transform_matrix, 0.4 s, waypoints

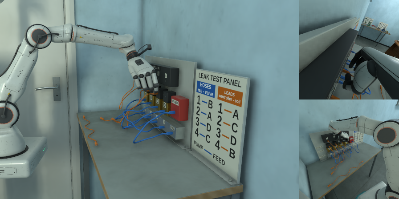R 720 110 201, 31 8 -95, 24 -97 0, 12, tips 24 43 155, 25 91 157, 9 61 105, -14 57 93, -30 55 84. Base. Camera 545 -1131 436, 12 97 -21, 99 -12 2
matrix: 0.920 0.241 0.311 0.720 0.228 -0.971 0.076 0.110 0.320 0.001 -0.947 0.201; gripper: 0.012; thumb: 0.024 0.043 0.155; index: 0.025 0.091 0.157; middle: 0.009 0.061 0.105; ring: -0.014 0.057 0.093; little: -0.030 0.055 0.084
base: 0.000 0.000 0.000

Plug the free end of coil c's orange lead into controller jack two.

matrix: 0.896 0.334 0.294 0.645 0.319 -0.943 0.098 0.116 0.310 0.006 -0.951 0.224; gripper: 0.011; index: 0.024 0.091 0.157; middle: 0.009 0.062 0.106; ring: -0.014 0.058 0.093; little: -0.030 0.056 0.084
